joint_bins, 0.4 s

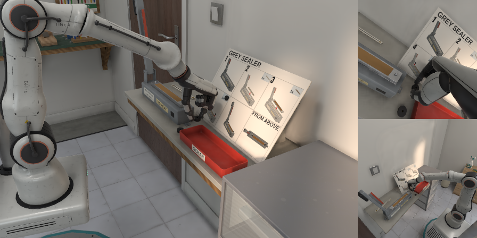R joints -10 2 115 -4 30 -11, 615 132 58, 0 2 -100, 98 20 0, 10, tips 22 43 176, 22 85 178, 9 64 89, -14 61 80, -32 60 72. Torso joints 349. Base. Camera 255 -848 592, 25 85 -47, 96 -28 0

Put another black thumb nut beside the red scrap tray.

128 135 135 134 111 131 0 127 125 129 127 131 129 128 128 128 128 128 128 128 128 128 128 128 128 128
